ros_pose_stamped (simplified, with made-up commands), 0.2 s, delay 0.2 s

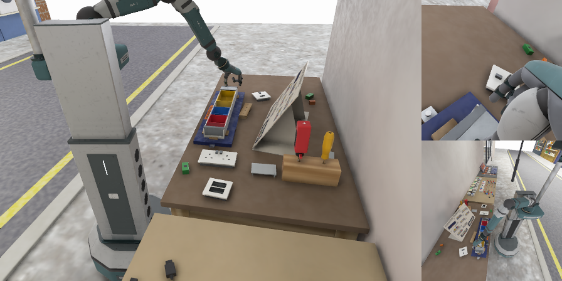R 376 -582 91, 24 4 -97, 14 -99 0, 41, tips 15 8 124, 15 86 126, 6 44 74. Base. Camera -1134 -540 688, 84 5 -54, 4 -100 -3
pose: {position: {x: 0.3764, y: -0.5821, z: 0.0908}, orientation: {x: -0.990, y: -0.072, z: -0.121, w: 0.011}}
gripper: {position: 0.0411}
thumb: {thumb_x: 0.0153, thumb_y: 0.0085, thumb_z: 0.1244}
index: {index_x: 0.0151, index_y: 0.0856, index_z: 0.1256}
middle: {middle_x: 0.0061, middle_y: 0.0436, middle_z: 0.0740}
base: {forward: 0.0000, left: 0.0000, turn_left: 0.000}

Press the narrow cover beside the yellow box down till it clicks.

pose: {position: {x: 0.3798, y: -0.5920, z: 0.0895}, orientation: {x: -0.988, y: -0.133, z: -0.071, w: 0.016}}
thumb: {thumb_x: 0.0153, thumb_y: 0.0082, thumb_z: 0.1244}
index: {index_x: 0.0155, index_y: 0.0860, index_z: 0.1251}
middle: {middle_x: 0.0061, middle_y: 0.0436, middle_z: 0.0744}
